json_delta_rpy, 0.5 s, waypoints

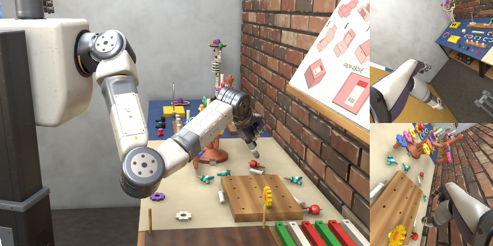R 260 -585 185, 17 -42 -89, 98 19 9, 42, tips 15 8 125, 15 85 126, 6 44 74, -10 40 66, -21 39 59. L 548 299 588, 0 0 -100, -100 0 0, 96, tips 15 12 123, 21 -106 124, 4 -106 125, -13 -107 122, -28 -104 102. Base. Camera -920 -696 601, 93 26 -28, 27 -96 -1

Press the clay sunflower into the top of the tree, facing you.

{"right": {"position": {"x": -76.9, "y": -33.7, "z": -73.5}, "rotation": {"roll": -14.0, "pitch": 2.5, "yaw": 7.8}, "thumb": {"thumb_x": 0.0, "thumb_y": -0.2, "thumb_z": -0.1}, "index": {"index_x": 0.1, "index_y": 0.6, "index_z": 0.0}, "middle": {"middle_x": 0.0, "middle_y": 0.0, "middle_z": -0.6}, "ring": {"ring_x": -0.1, "ring_y": 0.1, "ring_z": 0.0}, "little": {"little_x": 0.4, "little_y": -0.5, "little_z": 0.1}}, "left": {"position": {"x": 0.5, "y": -0.1, "z": 0.1}, "rotation": {"roll": 0.1, "pitch": 0.0, "yaw": 0.0}}}
